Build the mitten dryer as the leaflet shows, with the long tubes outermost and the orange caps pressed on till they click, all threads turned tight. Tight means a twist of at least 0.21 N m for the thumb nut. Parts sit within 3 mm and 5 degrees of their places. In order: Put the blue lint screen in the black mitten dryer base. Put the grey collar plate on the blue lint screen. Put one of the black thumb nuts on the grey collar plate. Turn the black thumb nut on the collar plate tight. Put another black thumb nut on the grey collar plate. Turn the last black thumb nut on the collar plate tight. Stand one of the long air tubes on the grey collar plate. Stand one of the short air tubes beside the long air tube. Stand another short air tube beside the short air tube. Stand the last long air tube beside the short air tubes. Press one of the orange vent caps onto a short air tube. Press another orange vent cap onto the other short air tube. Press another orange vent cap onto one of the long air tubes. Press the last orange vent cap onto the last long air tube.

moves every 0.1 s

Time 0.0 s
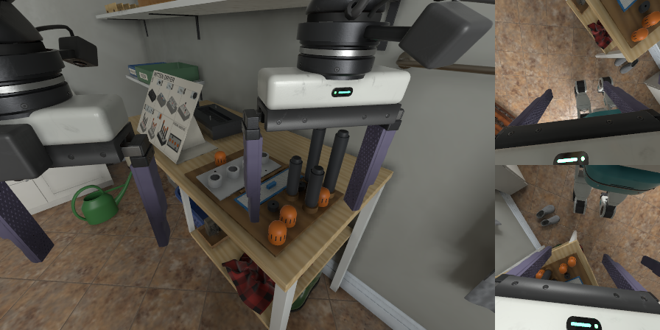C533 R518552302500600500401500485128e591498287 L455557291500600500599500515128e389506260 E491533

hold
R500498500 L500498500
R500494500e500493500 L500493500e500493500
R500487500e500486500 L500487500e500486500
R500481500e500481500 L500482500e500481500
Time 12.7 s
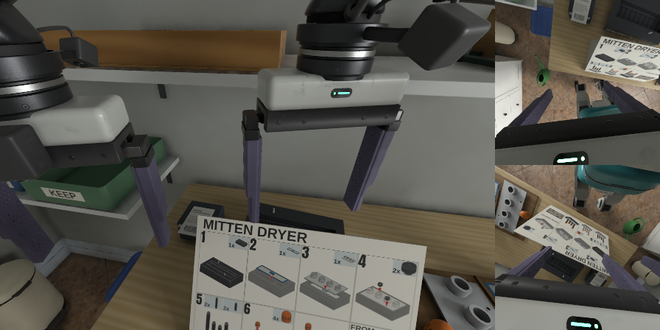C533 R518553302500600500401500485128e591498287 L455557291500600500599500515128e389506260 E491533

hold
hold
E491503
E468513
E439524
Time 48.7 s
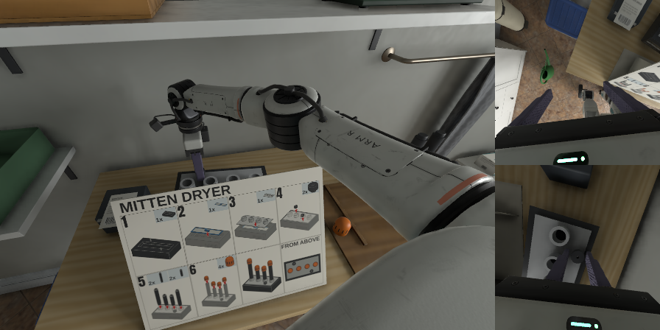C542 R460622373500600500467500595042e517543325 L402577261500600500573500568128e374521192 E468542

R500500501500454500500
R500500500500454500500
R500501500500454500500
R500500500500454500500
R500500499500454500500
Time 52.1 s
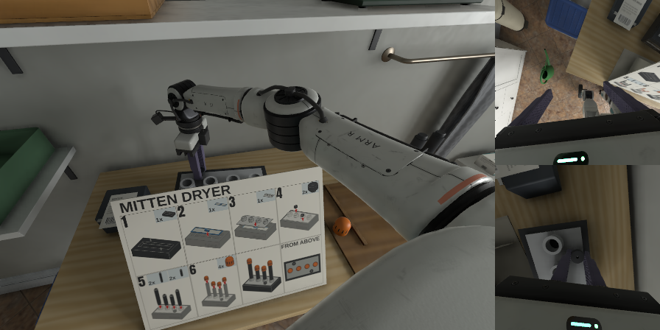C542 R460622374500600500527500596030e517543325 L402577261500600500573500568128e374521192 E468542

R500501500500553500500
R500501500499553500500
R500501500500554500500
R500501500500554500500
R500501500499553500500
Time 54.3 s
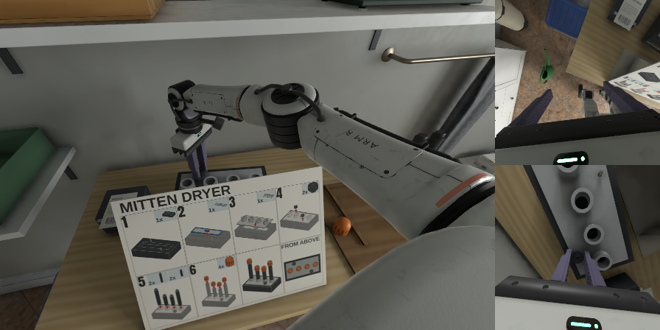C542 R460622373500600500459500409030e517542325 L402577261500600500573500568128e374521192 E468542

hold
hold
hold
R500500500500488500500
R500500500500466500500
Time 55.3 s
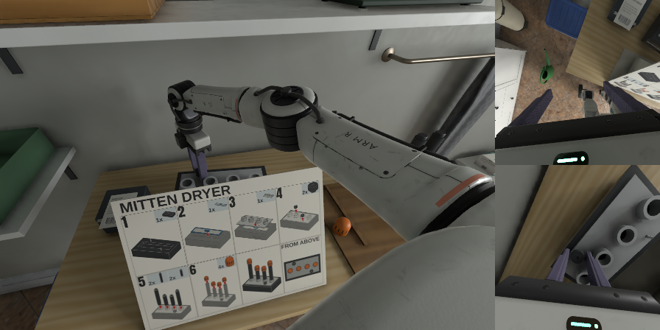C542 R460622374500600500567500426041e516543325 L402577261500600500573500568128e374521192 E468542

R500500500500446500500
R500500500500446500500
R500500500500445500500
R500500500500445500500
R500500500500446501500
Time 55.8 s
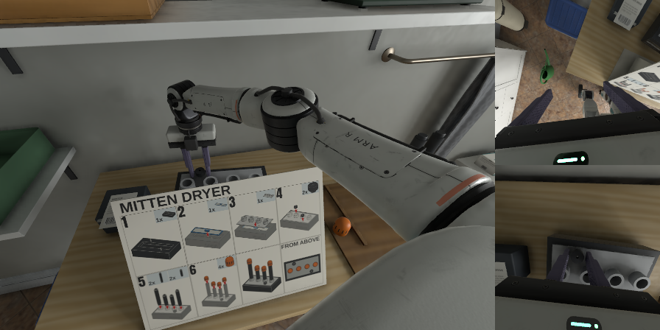C542 R460622373500600500598500519041e516544325 L402577261500600500573500568128e374521192 E468542

R499500500500446501500
R500500500500445500500
R500501500500445500500
R500500500500446500500
R500500500500446500500
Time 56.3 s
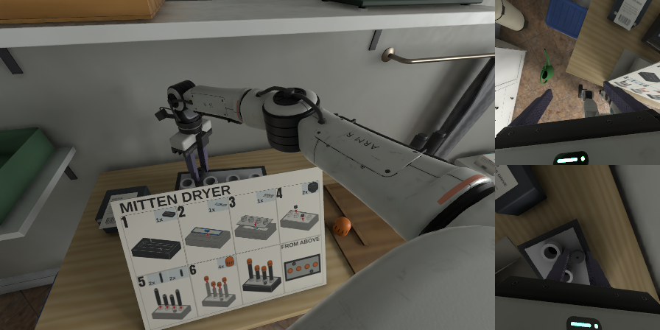C542 R460622373500600500534500594041e517544325 L402577261500600500573500568128e374521192 E468542

R500500500500445500500
R500500500500445500500
R500500500500446500500
R500500500500446500500
R500500500500445500500
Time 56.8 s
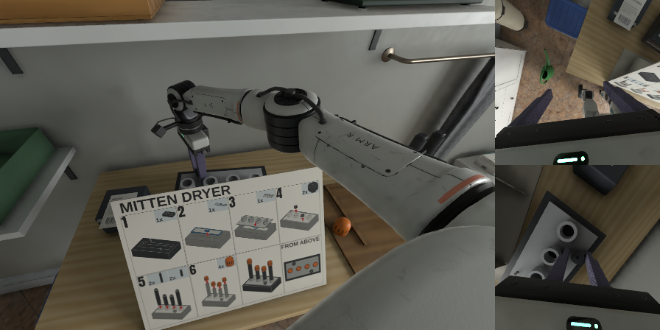C542 R460622373500600500437500578041e517544325 L402577261500600500573500568128e374521192 E468542

R500500500500445500500
R500500500500446500500
R500500500500446500500
R500500500500445500500
R500500500500445500500
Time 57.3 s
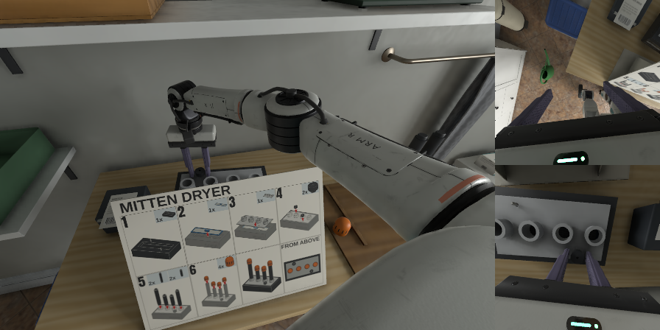C542 R460622373500600500400500496041e517545325 L402577261500600500573500568128e374521192 E468542

R500500500500446500500
R500500500500458500500
R500500500500479500500
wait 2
R500500500500501500460
hold
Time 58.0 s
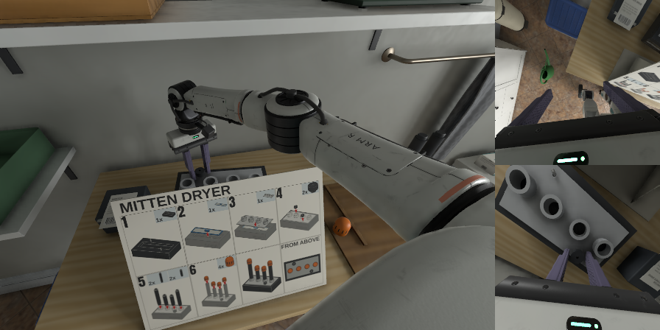C542 R460622373500600500419500441041e517545325 L402577261500600500573500568128e374521192 E468542

hold
hold
hold
hold
R500500500500512500500
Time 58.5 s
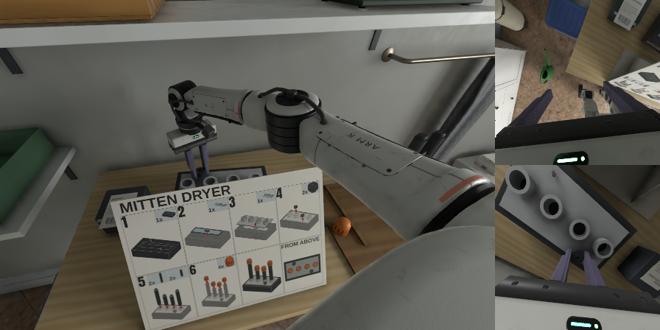C542 R460622373500600500418500443030e517545325 L402577261500600500573500568128e374521192 E468542

R500500500500534499500e496496498
R500500500500549499500
R500500500500554500500
R500500500500555500500
R500500500500555500500
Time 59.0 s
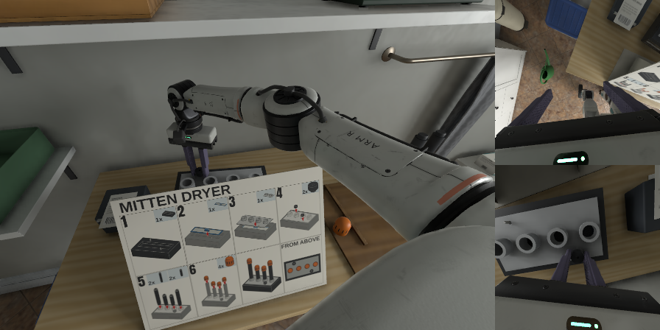C542 R460622373500600500405500532030e517543325 L402577261500600500573500568128e374521192 E468542

R500500500500554500500
R500500500500554500500
R500500500500555500500
R500500500500555500500
R500500500500555500500
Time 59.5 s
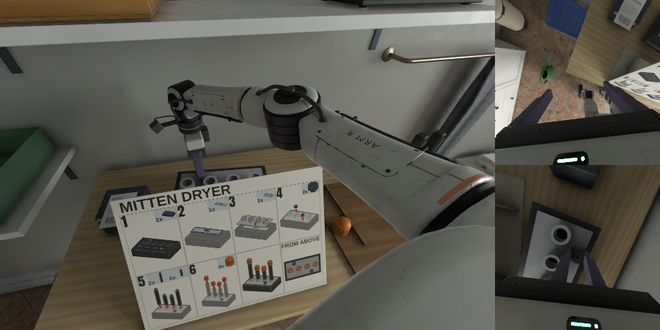C542 R460622373500600500468500595030e517543325 L402577261500600500573500568128e374521192 E468542

R500500500500554500500
R500500500500554500500
R500499500500555500500
R500499500500555500500
R500499500500555500500
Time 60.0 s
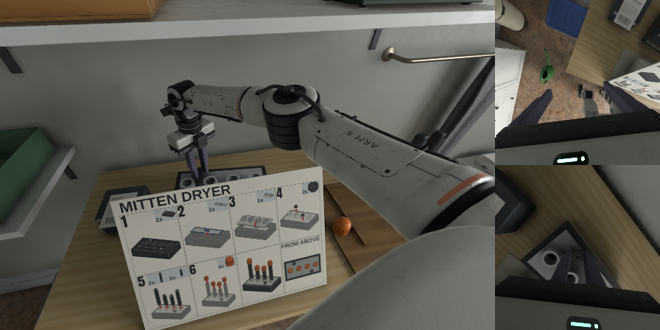C542 R460622373500600500572500569030e517543325 L402577261500600500573500568128e374521192 E468542

R500499500500555500500
R500499500500555500500
R500499500500554500500
R500499500500554500500
R500499500500555500500
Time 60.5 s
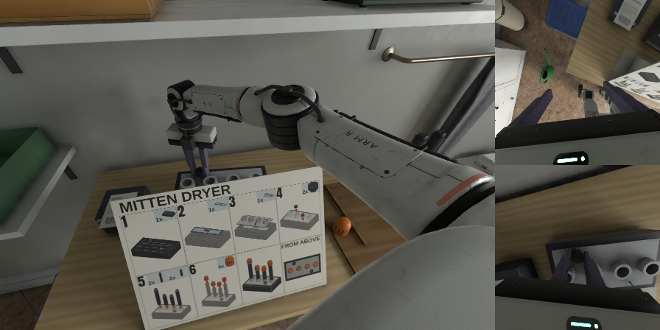C542 R460622373500600500597500474030e516543325 L402577261500600500573500568128e374521192 E468542

R500499500500555500500
R500499500500555500500
R500499500500555500500
R500499500500554500500
R500499500500554500500
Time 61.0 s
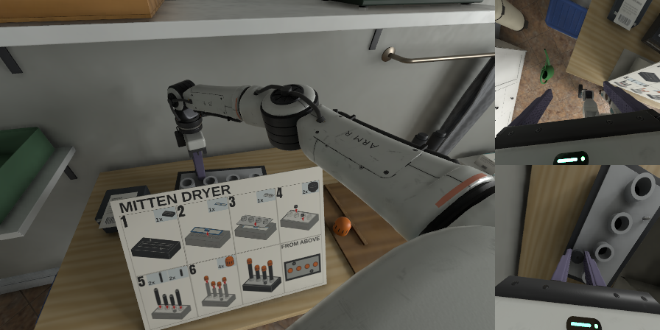C542 R460622373500600500528500404030e516543325 L402577261500600500573500568128e374521192 E468542

R500499500500555500500
R500499500500555500500e498496500
R500499500500542500500
R500499500500520500500
R500499500500506500500
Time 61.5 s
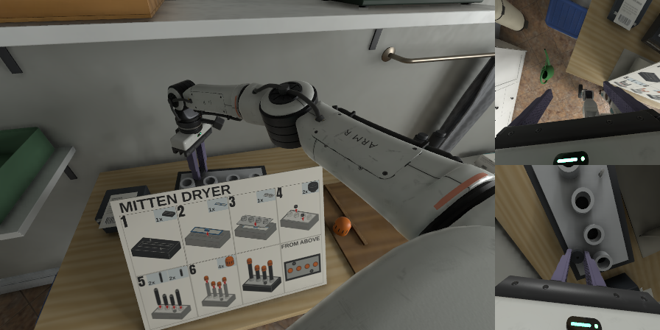C542 R460622373500600500460500409030e516542325 L402577261500600500573500568128e374521192 E468542

hold
hold
R500499500500499500511
hold
R500499500500500500500
hold
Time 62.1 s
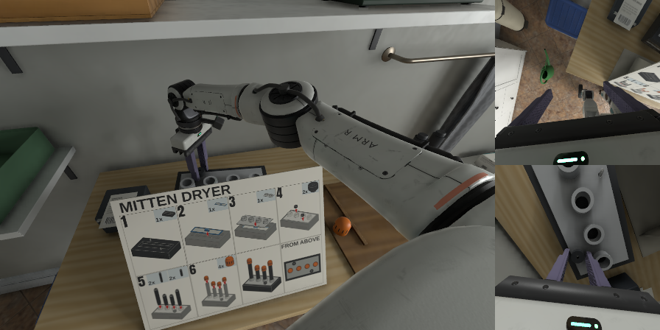C542 R460622374500600500459500409041e516541325 L402577261500600500573500568128e374521192 E468542

hold
hold
R500500500500488500500
R500500500500466500500
R500501500500451500500
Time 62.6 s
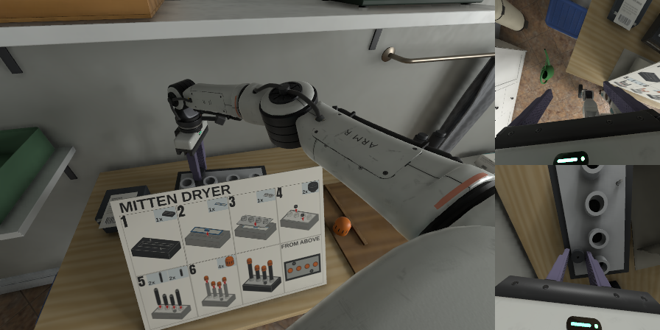C542 R460622374500600500491500400041e516542325 L402577261500600500573500568128e374521192 E468542

R500501499500446500500
R500500500500445500500
R500500500500445500500
R499500500500445500500
R500500500500445500500
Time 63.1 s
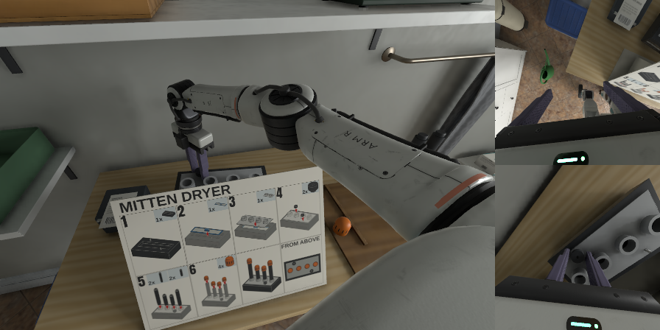C542 R460622373500600500581499442041e516542325 L402577261500600500573500568128e374521192 E468542

R500500500500446501500
R500500500500446501500
R500500501500445500500
R500500501500445500500
R500500500500446500500
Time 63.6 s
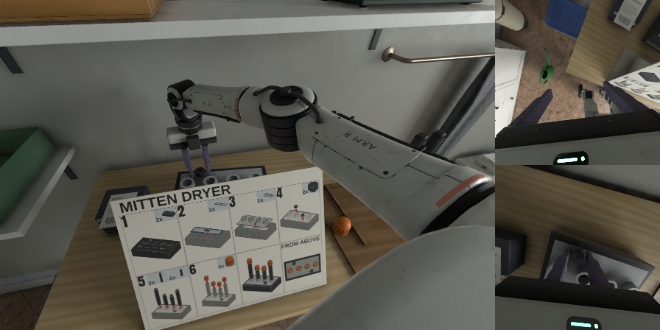C542 R460622373500600499592500539041e516543325 L402577261500600500573500568128e374521192 E468542

R500500500500446500500
R500500500500445500500
R500500500500445501500
R500500500500446501500
R500500500500446500500
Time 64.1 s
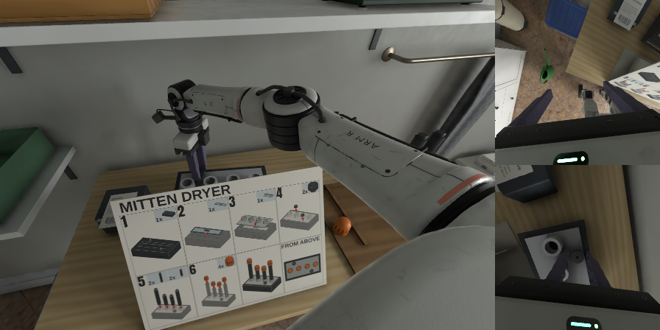C542 R460622373500600500514500599041e517543325 L402577261500600500573500568128e374521192 E468542

R500500500500445500500
R500500500500445500500
R501500500500446500500
R500500500500446500500
R500500500500445500500
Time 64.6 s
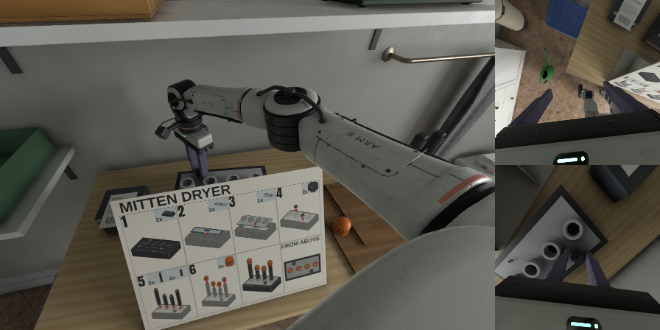C542 R460622373500600500422500563041e517544325 L402577261500600500573500568128e374521192 E468542

R500500500500445500500
R501500500500446500500
R500500500500446500500
R500500500500445500500
R499500500500445500500
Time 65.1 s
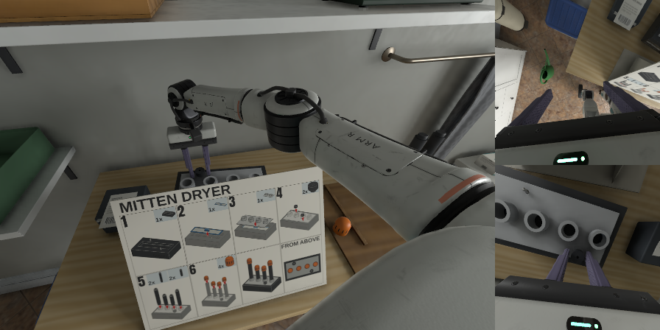C542 R460622373500600500406500466041e517544325 L402577261500600500573500568128e374521192 E468542

R500500500500458500500
R500500500500480500500
hold
R500500500
R500500500500500500460
R500500500
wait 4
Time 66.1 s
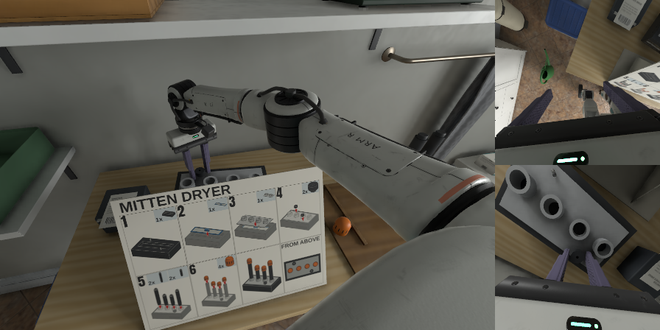C542 R460622373500600500419500441041e517544325 L402577261500600500573500568128e374521192 E468542

hold
hold
hold
hold
R500500500500512500500
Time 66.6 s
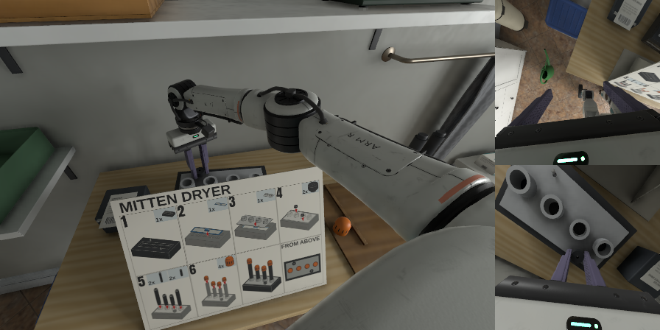C542 R460622373500600500418500443030e517544325 L402577261500600500573500568128e374521192 E468542

R500500500500534500500
R500500500500550500500
R500500500500554500500
R500500500500554499500
R500500500500555499500e496496498
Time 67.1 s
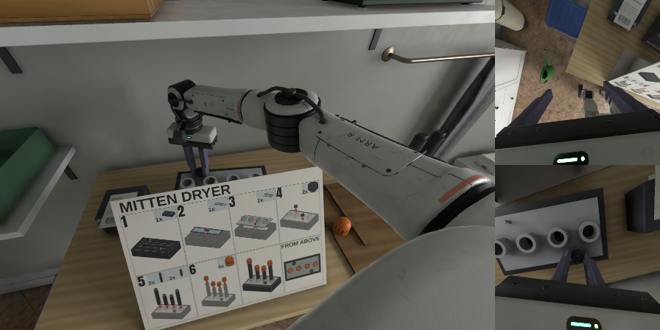C542 R460622374500600500405500531030e517544325 L402577261500600500573500568128e374521192 E468542

R500500500500555500500
R500500500500555500500
R500500500500554500500
R500500500500554500500
R500500500500555500500
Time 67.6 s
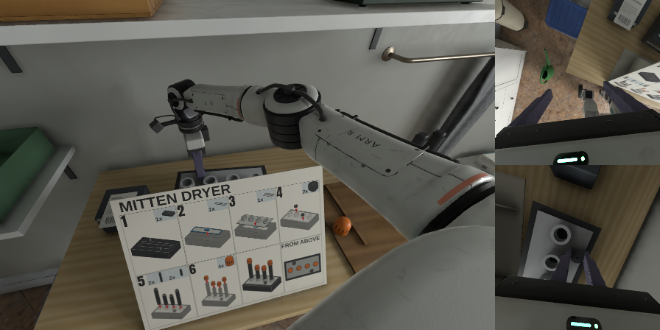C542 R460622373500600500468500595030e517543325 L402576261500600500573500568128e374521192 E468542

R500500500500555500500
R500500500500555500500
R500500500499555500500
R500500500499554500500
R500500500500554500500
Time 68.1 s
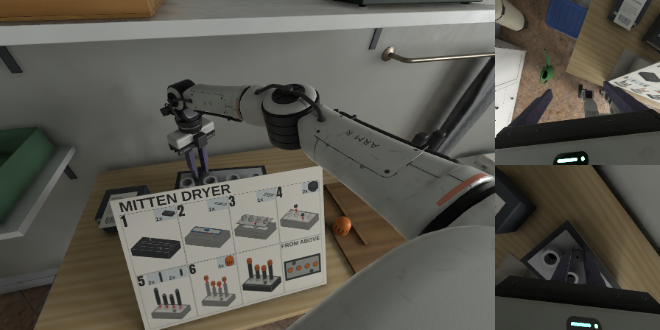C542 R460622374500600500564500576030e517543325 L402576261500600500573500568128e374521192 E468542

R500500500500555500500
R500500500500555500500
R500500500500555500500
R500500500500555500500
R500499500500554500500
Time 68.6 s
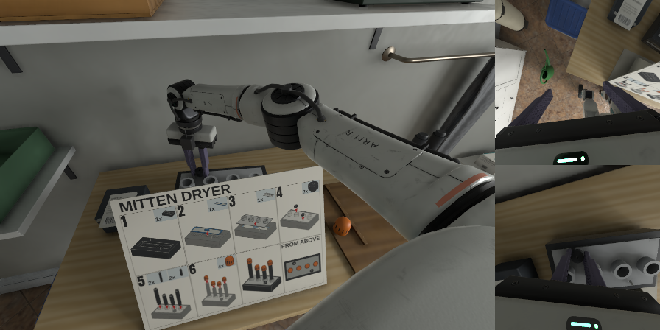C542 R460622373500600500599500484030e516542325 L402576261500600500573500568128e374521192 E468542

R500499500500554500500
R500499500500555500500
R500499500500555500500
R500499500500555500500
R500499500500555500500
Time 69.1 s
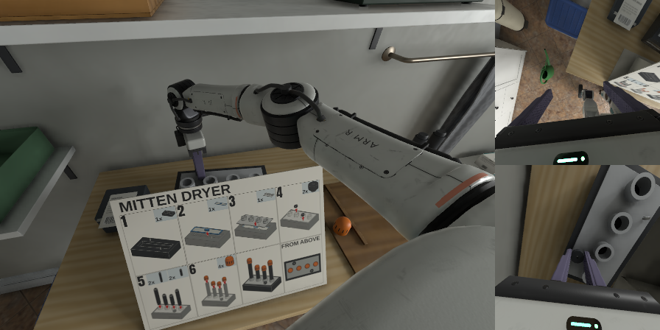C542 R460622373500600500527500404030e516542325 L402576261500600500573500568128e374521192 E468542

R500499500500554500500
R500499500500554500500
R500499500500543500500
R500499500500521500500
hold
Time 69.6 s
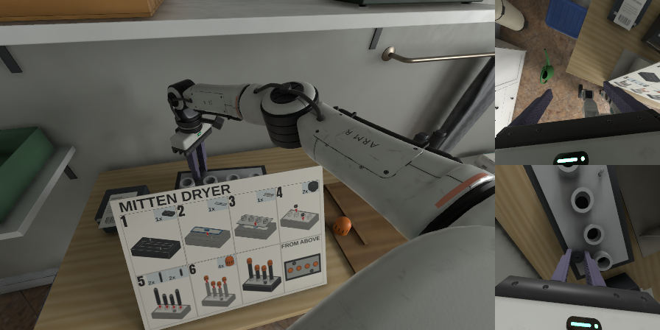C542 R460622373500600500459500409030e516542325 L402576261500600500573500568128e374521192 E468542

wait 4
R500498500
hold
hold
R500498500500500500511
hold
hold
hold
R500500499
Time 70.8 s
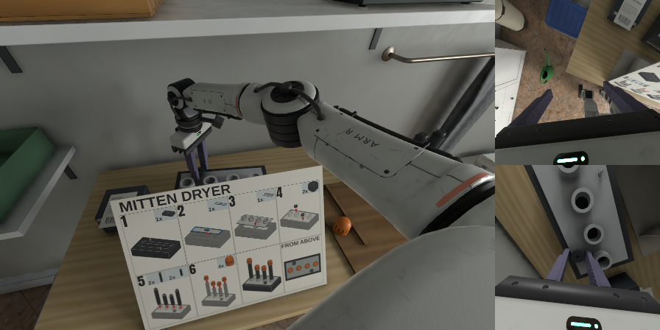C542 R460621374500600500460500409041e516541325 L402576261500600500573500568128e374521192 E468542

hold
R500501499500488500500
R500500500500466500500
R500500500500451500500
R500501500500446500500
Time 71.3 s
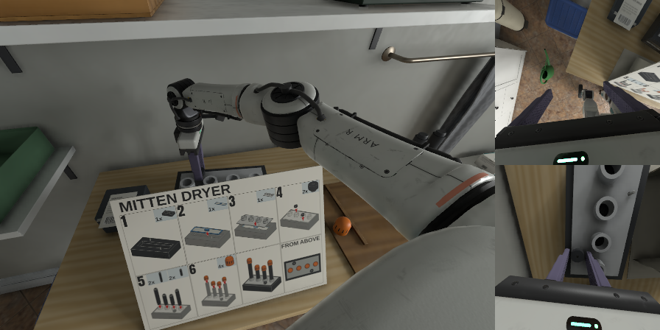C542 R460621373500600500512500401041e516542325 L402576261500600500573500568128e374521192 E468542

R501501500500445500500
R500500500500445500500
R500500500500445500500
R500500500500446500500
R500500500500446500500
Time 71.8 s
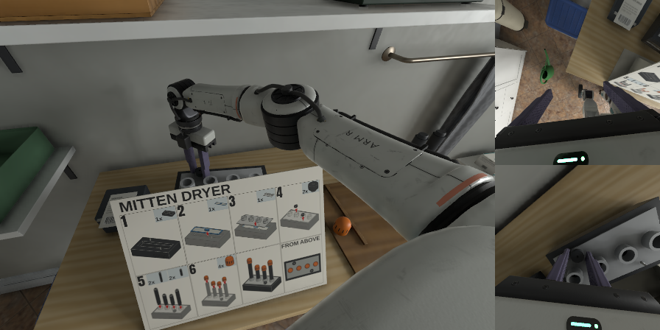C542 R460621373500600500591500459041e516543325 L402576261500600500573500568128e374521192 E468542

R500500500500445500500
R500500500500445500500
R500500500500446501500
R500500500500446501500e501498502
R500500501500445500500
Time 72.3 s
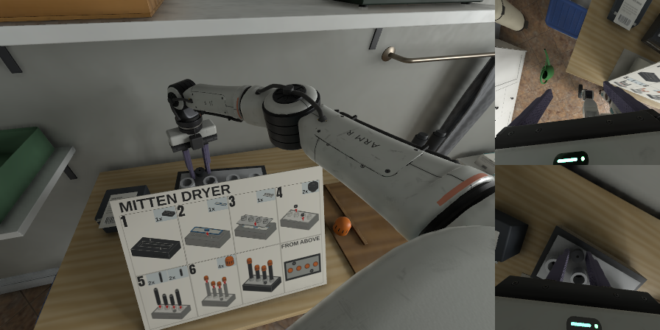C542 R460622373500600500582500557041e517543325 L402576261500600500573500568128e374521192 E468542

R499499501500445500500
R499500500500446500500
R500500499500446500500
R501500500500445500500
R500500500500445500500
